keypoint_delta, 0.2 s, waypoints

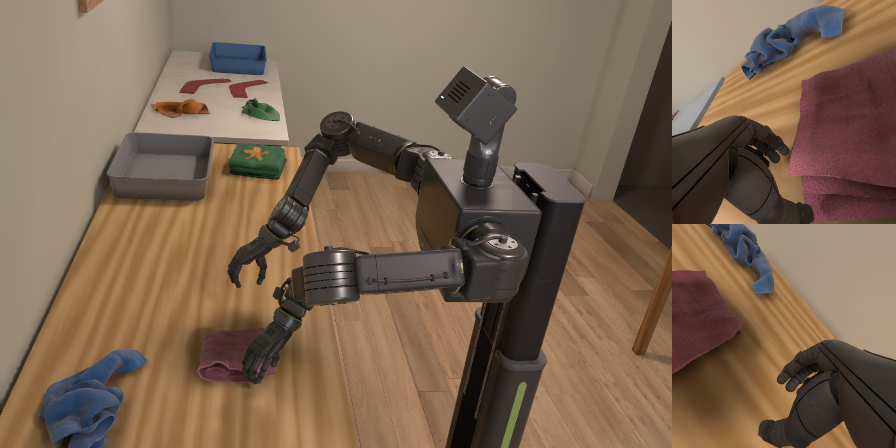R -134 868 1340, 0 100 0, -94 0 -33, 39, tips 12 13 104, 18 65 105, 4 65 105, -11 66 102, -23 67 92. L -74 936 1101, 0 100 0, 73 0 68, 54, tips 12 -6 104, 18 -73 105, 3 -73 105, -11 -73 102, -23 -75 92. Base. Camera 964, 4 46 89, 100 -10 0

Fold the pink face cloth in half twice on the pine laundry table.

R500500499505500502497500499t500500500i500500500m500500500r500500500l500500500 L500503499503499504496499498t500500500i500500500m500500500r500500500l500501500 B500500500
